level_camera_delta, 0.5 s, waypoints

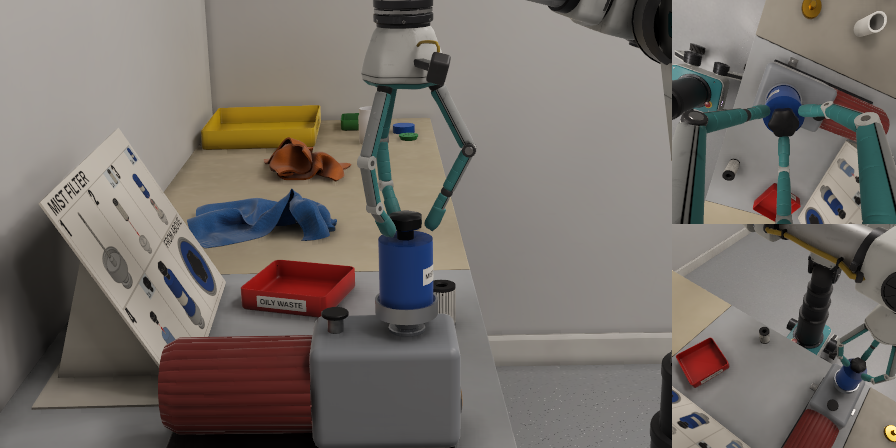R 62 316 1031, 0 100 0, -99 0 17, 40, tips 0 -26 199, 23 14 200, -22 13 199. Camera 577, -1 30 96, 100 3 0

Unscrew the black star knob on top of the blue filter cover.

R500502501500635500503t500498501i501501500m498501501
